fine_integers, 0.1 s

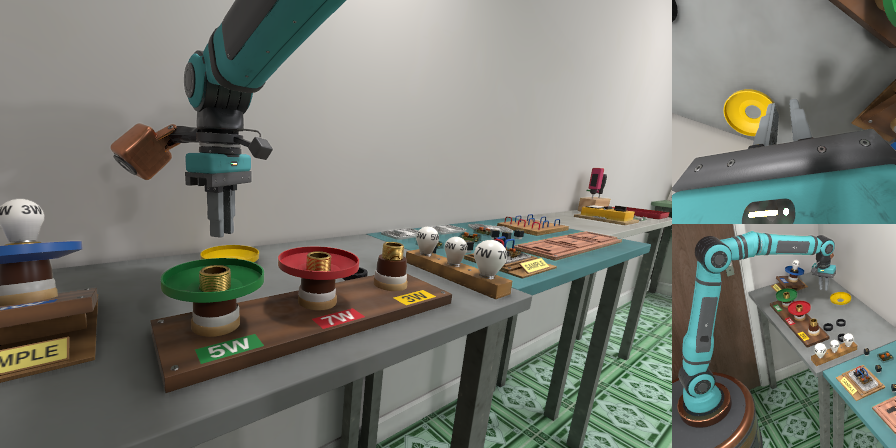R 790 123 845, 0 0 -100, -69 72 0, 18. Camera 226 237 978, 84 -50 -21, -50 -87 5
78985,12326,84475,11712,-29112,-2,1798

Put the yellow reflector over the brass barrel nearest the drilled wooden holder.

82472,12418,81884,13583,-28269,0,1797
